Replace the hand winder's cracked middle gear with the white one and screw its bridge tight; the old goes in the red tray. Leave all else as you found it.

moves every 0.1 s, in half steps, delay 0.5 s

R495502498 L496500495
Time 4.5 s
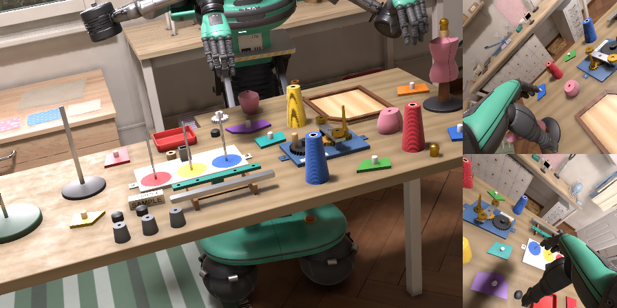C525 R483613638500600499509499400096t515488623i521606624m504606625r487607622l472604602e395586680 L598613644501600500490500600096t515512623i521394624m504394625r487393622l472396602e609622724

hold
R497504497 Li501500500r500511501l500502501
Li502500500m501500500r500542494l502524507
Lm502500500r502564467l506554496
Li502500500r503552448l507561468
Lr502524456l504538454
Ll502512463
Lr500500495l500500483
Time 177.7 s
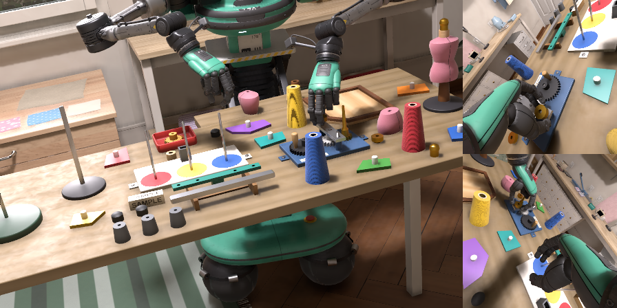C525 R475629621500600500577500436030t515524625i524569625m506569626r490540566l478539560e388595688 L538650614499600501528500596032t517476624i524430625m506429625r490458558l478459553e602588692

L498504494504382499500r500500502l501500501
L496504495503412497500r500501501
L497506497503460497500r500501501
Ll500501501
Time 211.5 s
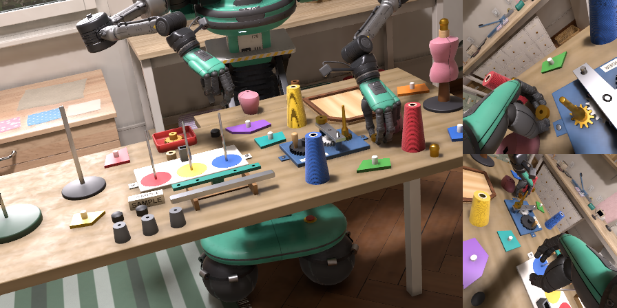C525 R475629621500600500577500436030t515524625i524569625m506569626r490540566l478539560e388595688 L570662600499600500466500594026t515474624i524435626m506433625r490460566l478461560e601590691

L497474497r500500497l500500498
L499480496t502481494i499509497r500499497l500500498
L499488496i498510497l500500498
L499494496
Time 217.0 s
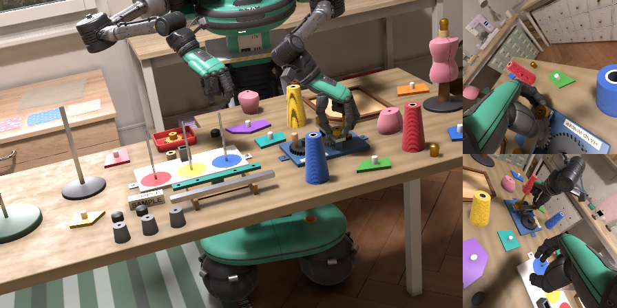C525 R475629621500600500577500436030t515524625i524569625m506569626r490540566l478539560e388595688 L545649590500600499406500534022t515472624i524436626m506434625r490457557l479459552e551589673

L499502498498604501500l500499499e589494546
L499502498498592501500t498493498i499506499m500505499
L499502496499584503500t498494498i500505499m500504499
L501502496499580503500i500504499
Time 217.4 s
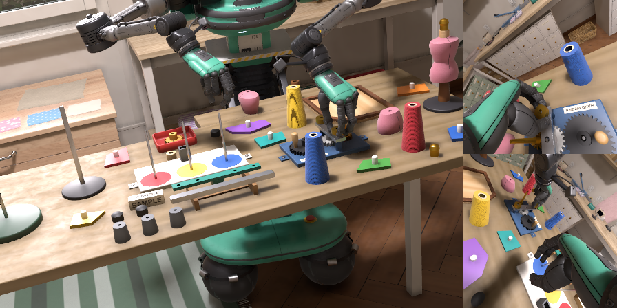C525 R475629621500600500577500436030t515524625i524569625m506569626r490540566l478539560e388595688 L544649590500600500453500588021t516471624i524436626m506434625r490458558l478459553e577586676

L501502496498578501500t499496499m500503499r500501501l501500501
L502502493498576501500r500501502l501501501
L501500491498576501500t500495499i499504499m500505499l501501502
L500502489498574501500t500493498m500505498l500500501
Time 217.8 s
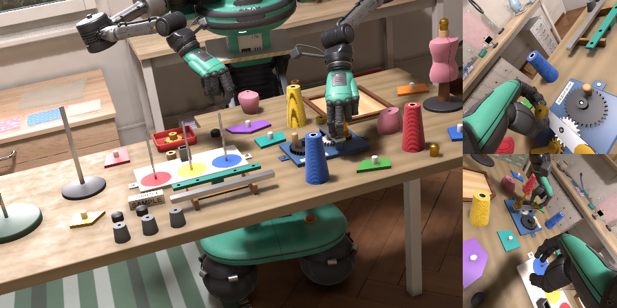C525 R475629621500600500577500436030t515524625i524569625m506569626r490540566l478539560e388595688 L544649591500600501523499597021t515471624i524436626m506434625r490457556l478458551e590586682

L501502485498568501500t499492498r500500499l500500499
L500502487499542503500t498493498
Lt497492498i499505499
Lt497490498r500499499l500499499
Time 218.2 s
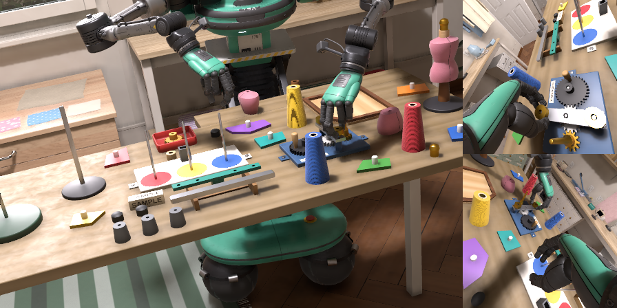C525 R475629621500600500577500436030t515524625i524569625m506569626r490540566l478539560e388595688 L545649591500600500572500569022t515472624i524436626m506434626r490458558l478459552e588591682

L500502487t497489497i499505498
Lr500499499
Lt497492498i499504499m500503499
Lt498494498i499503499m500502499
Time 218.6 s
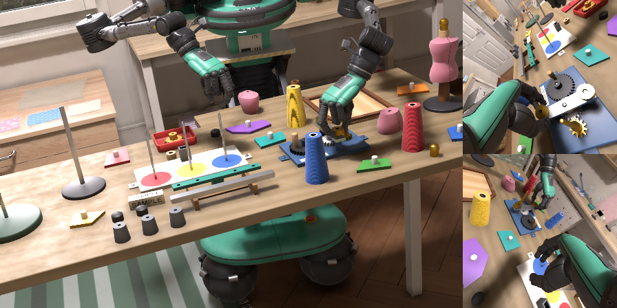C525 R475629621500600500577500436030t515524625i524569625m506569626r490540566l478539560e388595688 L545649591499600499593501536022t517472624i524436626m506435625r490458557l478459552e572593676

L500502487502494499500t499498500i500501500m500501500
L500502489502484499500t500501500i500499500m500499500e566496523
L500502494501458497500
L499502496502430499500t500501500i500498500m500498500
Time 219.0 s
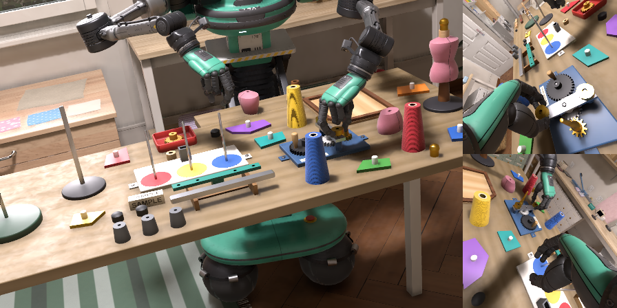C525 R475629621500600500577500436030t515524625i524569625m506569626r490540566l478539560e388595688 L545649591499600499593501536021t516472624i524436625m506435625r490457556l478458551e571593676

L499504498503418501500t500502500i500498500m500497500
L497504499501420502500t500504500i500496500m500496500
L495504498500424500500t500502500m500497500
L494506496503424501500t500501500i500497500r500500501l500500501
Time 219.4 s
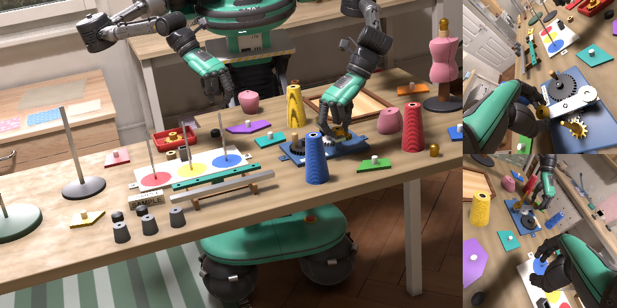C525 R474629621500600500577500436030t515524625i524569625m506569626r490540566l478539560e388595688 L545649590500600500590500544024t516474625i524435626m506434625r490457556l478458551e574592676

L496504495503418501500r500501502l500500503e526510518
L498504494502412499500t499500500i499499500r500502506l501502505e510530509
L499504492502402499500r500501504l501503504
L497502492502394499500l501502503
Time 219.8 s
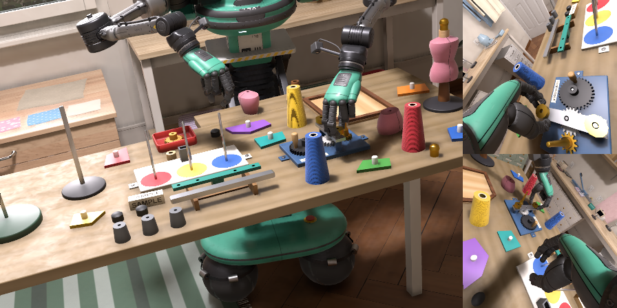C525 R475629621500600500577500436030t515524625i524569625m506569626r490540566l478539560e388595688 L545649591500600500551500586031t516477624i524432626m506430625r490457556l478458551e589589683

L497504492501388497500r500500502l501501503
L497504491501386497500l500500502
L496506489502396499500r500500502l500500502e421498476
L496508489504410499500r500500502l500500502
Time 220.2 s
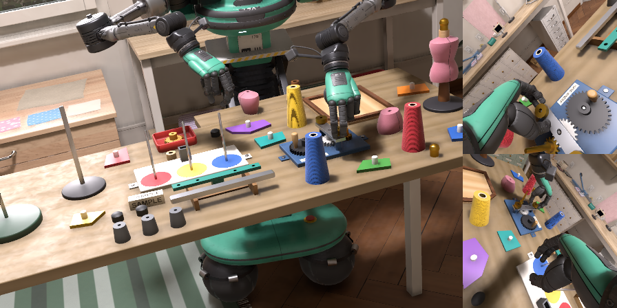C525 R475629621500600500577500436030t515524625i524569625m506569626r490540566l478539560e388595688 L545649591499600501492499600033t516477624i524429626m506429625r490459560l478459555e589590683

L495506485502422499500
L493506488502446499500
L492506490r500501501
hold
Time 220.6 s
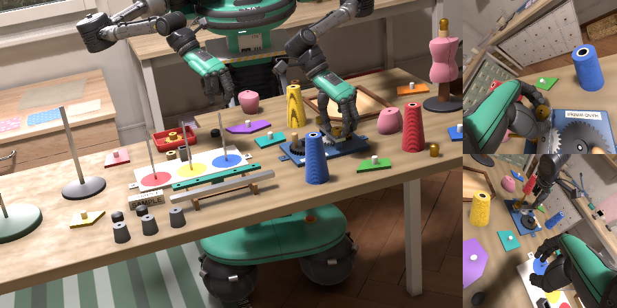C525 R475629621500600500577500436030t515524625i524569625m506569626r490540566l478539560e388595688 L545649590499600499422500563033t515477624i523429626m506429625r490459563l479461558e572592676

Lr500501501
hold
hold
hold
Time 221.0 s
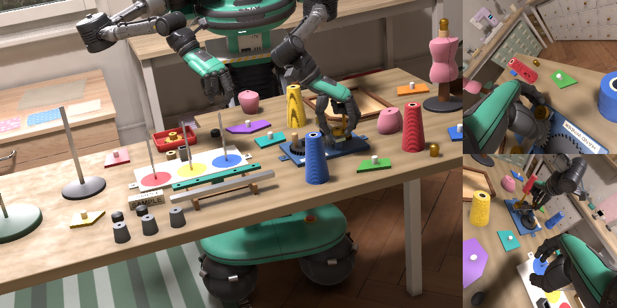C525 R474629621500600500577500436030t515524625i524569625m506569626r490540566l478539560e388595688 L545649590499600499402499520033t515477624i523429626m506429625r490459565l479461560e547591673

L492508484
hold
L494506483
hold
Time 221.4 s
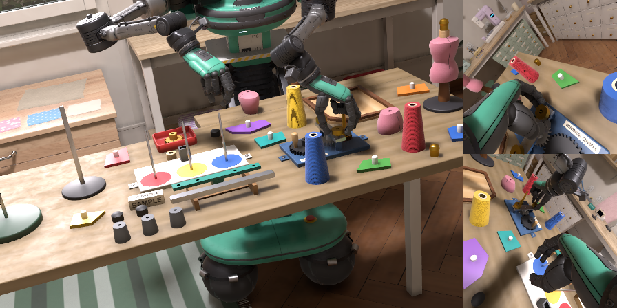C525 R475629621500600500577500436030t515524625i524569625m506569626r490540566l478539560e388595688 L545649590499600499402500520033t515477624i523429626m506429625r490460566l479461560e545591673

hold
Lt500496500i500506500m500504500
L495506485t500495500m500505500
L497506486500502500500t500495500m500505500
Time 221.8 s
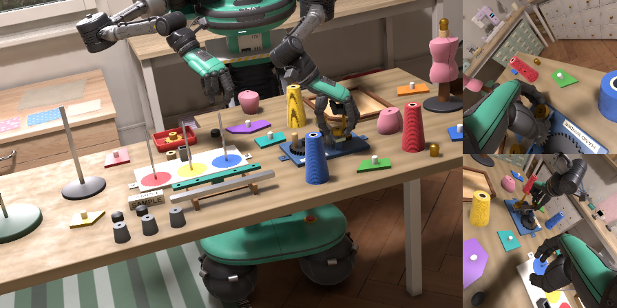C525 R475629621500600500577500436030t515524625i524569625m506569626r490540566l478539560e388595688 L544649590499600499402499520033t515477624i523429626m506429625r490460566l479461560e545591673

L495506485500504500500t500497499i500503499m500501499
L495506487502506499500t501489497i499507498m500505498r500500498l500500498
L495506487502514499500t502480493i499511496m500509496r500500497l501500497
L497504491500542500500t502476491i498513495m500512495
L498502494500572500500i498513496r500500497l501499497e667496515
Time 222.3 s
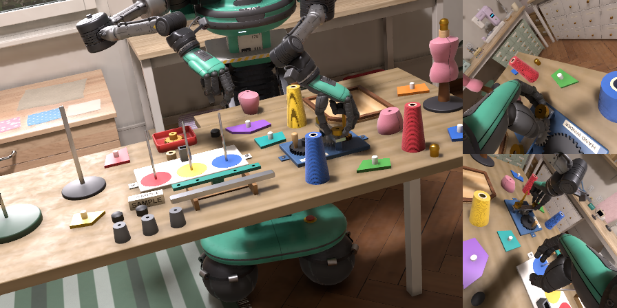C525 R475629621500600500577500436030t515524625i524569625m506569626r490540566l478539560e388595688 L544649590499600499402500520026t515473624i524433626m506432626r490460566l479461560e545591673

L499500498500592500500t502475491i498514496m499514495r500500497
L499500498501606502500t502473490i498515496l501500498
L499500496501612502500i498515495r500500497l500500498e643490552
L499500496498614501500t501477491i498513495m500512495l500500498
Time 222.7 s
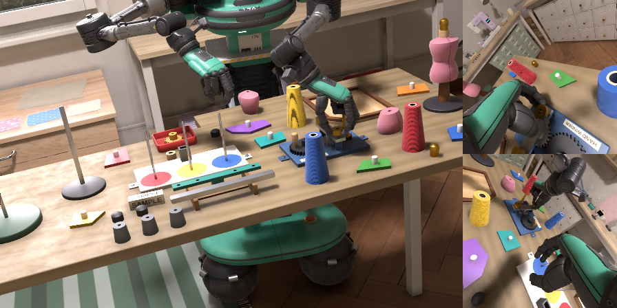C525 R474629621500600500577500436030t515524625i524569625m506569626r490540566l478539560e388595688 L544649590500600500405500530021t516470623i524436625m506433625r490460563l479461558e549591673

L499500496498608501500t500482494i498510497m501509497r500499497l500500498
L499500496499596503500t499487496i498508498m501507498l500499498e575490541
L499500496499588503500t498490497i498507498m500505498
L498500494498584501500t498492498i499506498m500505498r499499499
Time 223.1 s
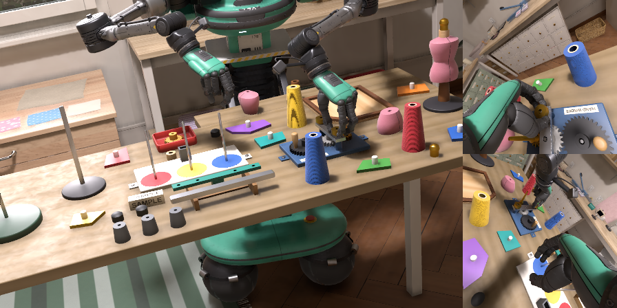C525 R475629621500600500577500436030t515524625i524569625m506569626r490540566l478539560e388595688 L544649591500600501447499585019t517470624i524436625m505434625r490460560l479460555e575591677

L500500494498582501500t499494498i499506498m500505498l500499499
L500500494499580503500t500490497i499506498m500506497r499499499
L499500492499578503500t500486496i499508498m500508497r500499499l500499499
L500500489498574501500t501480494i499510497m500510496
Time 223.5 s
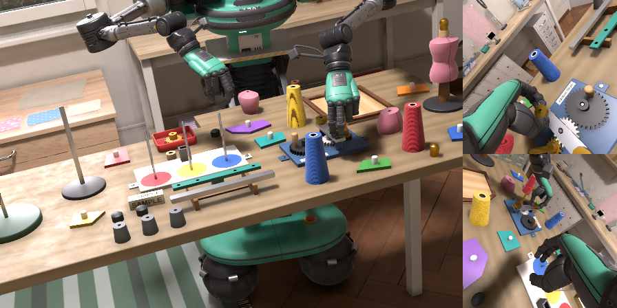C525 R475629621500600500577500436030t515524625i524569625m506569626r490540566l478539560e388595688 L545649591500600501519499598021t516470624i524435626m506433625r491459557l479460552e589590683

L499502485496570501500t501474491i498513496m500512496r500499500
L499502485496546501500t500475491i498512496r500499500
Lt499478492i498511496m500509496
L498502488499504498500t498481494i498509497m500507497
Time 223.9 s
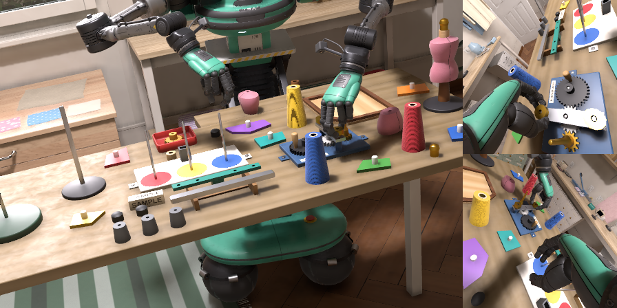C525 R475629621500600500577500436030t515524625i524569625m506569626r490540566l478539560e388595688 L545649591500600501571499570021t516471624i524436625m506434625r490458556l478459551e587593682

Lt497484495i499507498m500506497
Lt498489497i499505499m500504499
L500502487499494498500t499495499i500502499m500502499
L498502488502486499500t501500500i500500499m500500499
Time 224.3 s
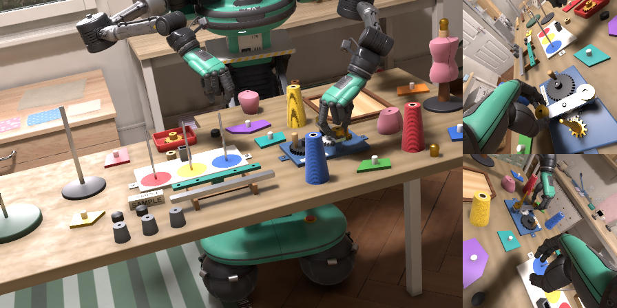C525 R475629621500600500577500436030t515524625i524569625m506569626r490540566l478539560e388595688 L545649591499600500593501537020t517471624i524437625m506435625r490457556l478458551e572594676

L499502492502460499500t500501500i500499500m500499500e597502537
L500502494501432497500i500498500m500498500
L500504500502420499500t500500499i500498500m500497500
L497506499501420502500t501503499i499497500m500496500
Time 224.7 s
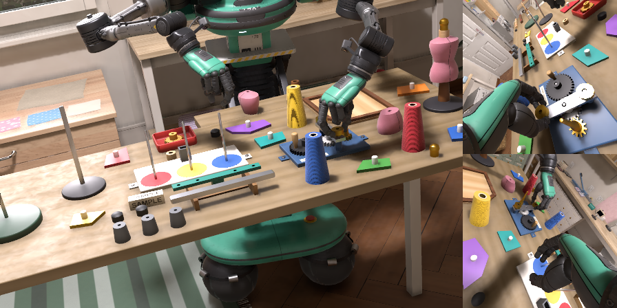C525 R475629621500600500577500436030t515524625i524569625m506569626r490540566l478539560e388595688 L545649591499600500593501536021t517472624i524437625m507435625r490457556l478458551e571594676

L495506498501420502500i499497500
L495506498503420501500i500497500e541500525
L496504495502414499500t499501500i500498500r500500503l500501501e520530520
L497504492502406499500t498500501r500501504l501502505
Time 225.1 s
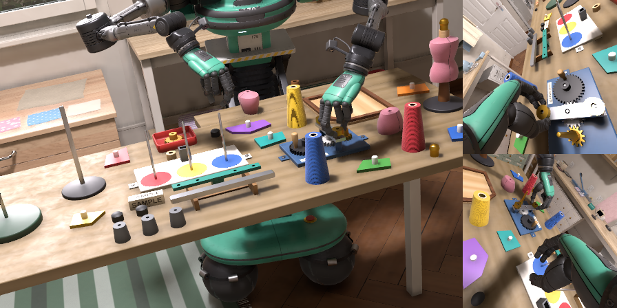C525 R475629621500600500577500436030t515524625i524569625m506569626r490540566l478539560e388595688 L545649590500600500574500567026t516474625i524434625m507433625r490457556l478458551e583594680

L499502492502396499500l500502504
L497506492502388499500r500503504
L497506492501386497500r500502504l501502503
L497506491503388497500
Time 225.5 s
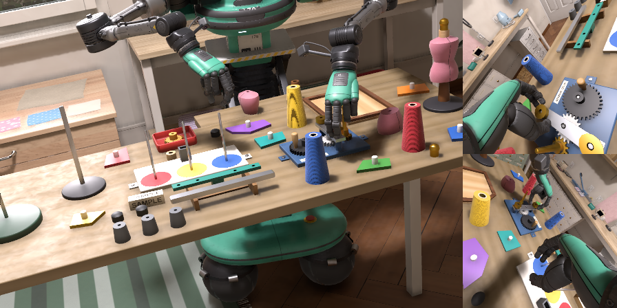C525 R475629621500600500577500436030t515524625i524569625m506569626r490540566l478539560e388595688 L545649591499600501525500597032t517477624i524430625m507430625r490457556l478458551e591591684

L497506491504400499500r500500502e423488475
L494506489502414499500r500500502l500500501e425482483
L495506485502426499500r500500502
L493506488502452499500l500499501
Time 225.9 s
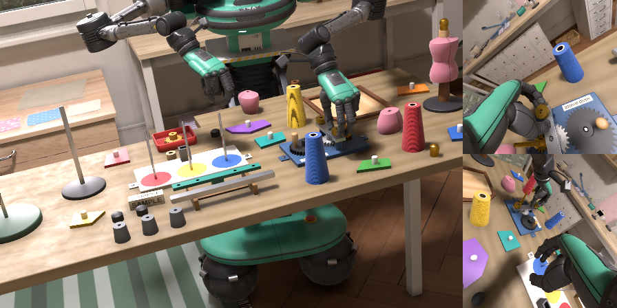C525 R475629621500600500577500436030t515524625i524569625m506569626r490540566l478539560e388595688 L544649591498600500450499587032t516477625i524430625m507430625r490459561l478460555e582595680

L491506488502480499500
L495506487l500499501
hold
Ll500500501
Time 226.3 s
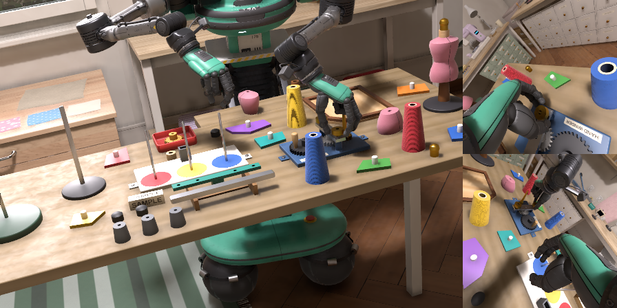C525 R475629621500600500577500436030t515524625i524569625m506569626r490540566l478539560e388595688 L545649590499600499406499534032t516477625i524430625m507430625r490460565l479462558e558594674

Lt500498500i500501500m500501500
Lt499494500i500504500m500504500
L495506485500502500500
L495506485500504500500i500505500m500504500
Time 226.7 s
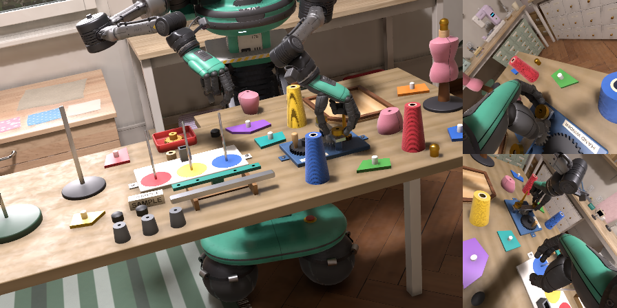C525 R475629621500600500577500436030t515524625i524569625m506569626r490540566l478539560e388595688 L544649590499600499402499519032t515477625i524430625m507430625r490460566l479461559e544592673

L495508485500504500500t501495498i500502499m500502499
L495508487502506499500t502483495i499507498m499507497r500499498l500499498
L495506487502510499500t503473489i498511496m499512495r500500497l501500497
L496504489500536500500t503471489i498513496m499513495l501499497
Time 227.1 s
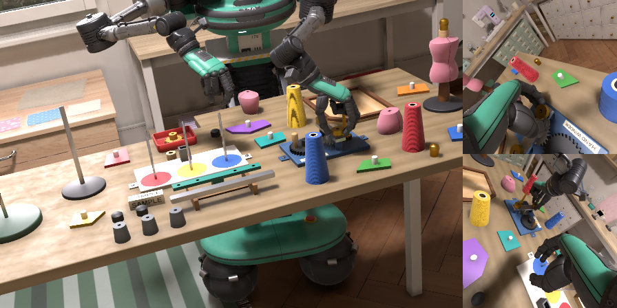C525 R475629621500600500577500436030t515524625i524569625m506569626r490540566l478539560e388595688 L544649591499600499402499520027t515474625i524432625m507431625r490460566l479461559e545592673

L500502494500566500500i498514496m500514495r500500497l501499497
L501502497500588500500r500500497e670506529
L501502496500602500500t501473489l500500498
L499502496500612500500t500474489i498511496m500512495r500500497l500500498
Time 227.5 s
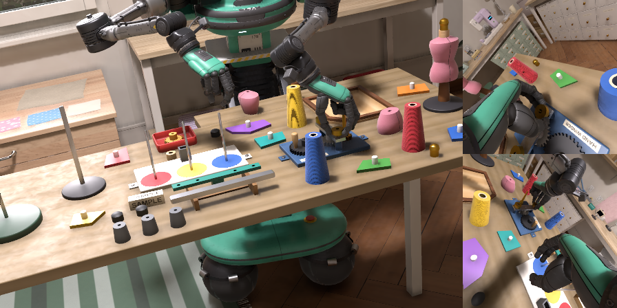C525 R475629621500600500577500436030t515524625i524569625m506569626r490540566l478539560e388595688 L544649591500600499403500524022t515470624i524434625m506433625r490459565l478461558e547593673

L499502496499614503500t499476491i498510497m500511496l500500498e627496556
L501502496499610503500t499478492i498509497m500511496r500499497l500499498
L501500496498600501500m500511496l500499498e580490543
L499500496498592501500t498480493m500510496
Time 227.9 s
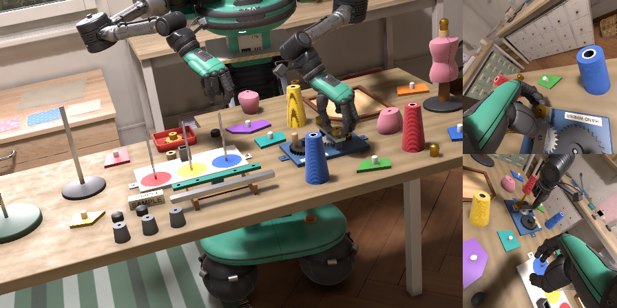C525 R475629621500600500577500436030t515524625i524569625m506569626r490540566l478539560e388595688 L544649591500600500427500569020t517470624i524436625m506434625r490460561l479460555e567595675

L500500494499588503500t498481493i499509497r499499499l500499499
L500500494499586503500t498480493i499510497
L499500492497584503500t499479492m499511495
L499500492498580501500t499478492i498510497m499512495r500499499
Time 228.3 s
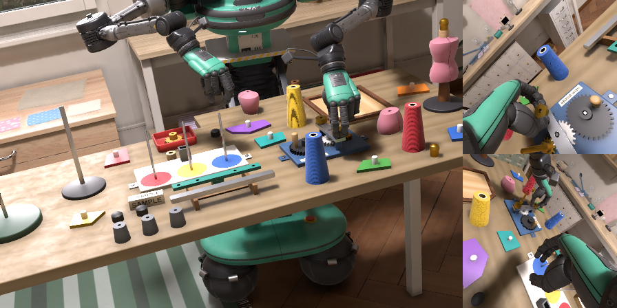C525 R475629621500600500577500436030t515524625i524569625m506569626r490540566l478539560e388595688 L545650591500600501500499600020t517469624i523435625m506433625r490459558l479459552e587595682

L500500489498574501500
L498502484498570501500t500476491i498511497m500513495r500499499
L496502484498546501500
L497500486498518501500t498476491
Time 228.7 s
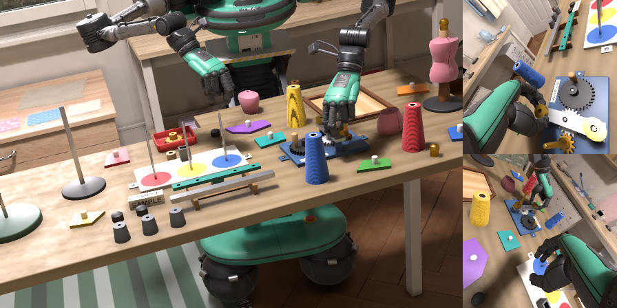C525 R475629621500600500577500436030t515524625i524569625m506569626r490540566l478539560e388595688 L545650591500600501560499580020t516469624i524435625m506433625r490458557l478458551e589595684

Li499510497m500511496
Lt497478492m500510496
L497502486500498500500t497483494i499507498m500508497
L497502486500494500500t499493498i499503499m500503499
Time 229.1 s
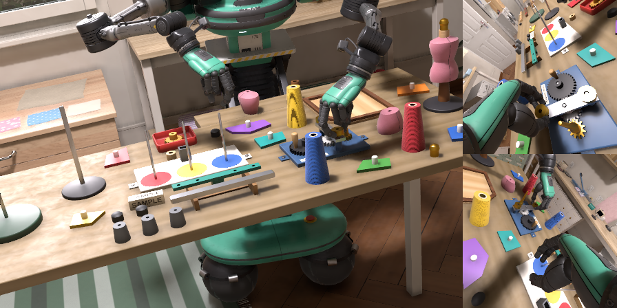C525 R475629621500600500577500436030t515524625i524569625m506569626r490540566l478539560e388595688 L545650591500600500592500539020t517470624i523435625m506434624r490457556l478458551e575596677

L496502489500486500500t500501500i499499500m500500499
L497502492502460499500i499498500m500499500e599510538
L498502494502432499500t500501500i500498500m500498500
L497504499502418499500i500498500m500497500
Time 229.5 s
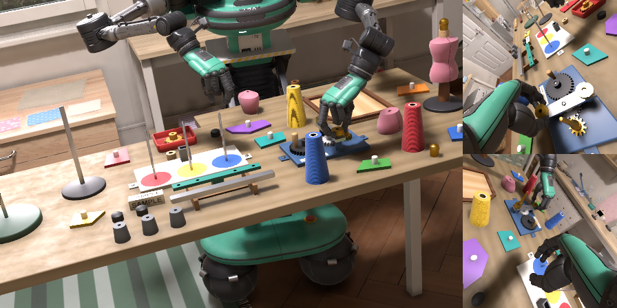C525 R475629621500600500577500436030t515524625i524569625m506569626r490540566l478539560e388595688 L545650591499600500593501536020t517470624i524435625m506434625r490457556l478458551e571595676

L496504499503418501500t501502500i500497500m500496500
L495504498501420502500m500499500
L494504496500418500500i500499500
L496504495502412499500t499502500m500500501r500500503l501502502
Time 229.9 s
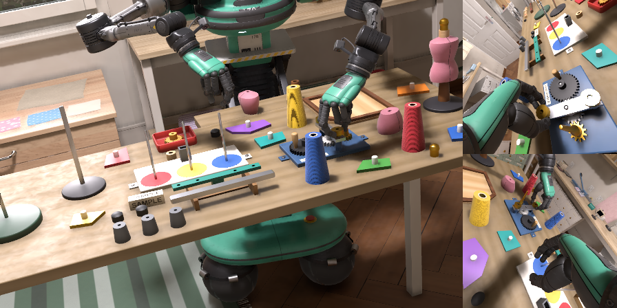C525 R475629621500600500577500436030t515524625i524569625m506569626r490540566l478539560e388595688 L545649590500600500584500555025t516473624i524433625m506433624r490457556l478458551e578596678

L498504494503408501500i500499500r500501504l500501503
L498506494503400501500i500499500r500503505l501502506
L497506492502390499500t499501500m500499500r500502506l500501504
L497504491501386497500t499501500
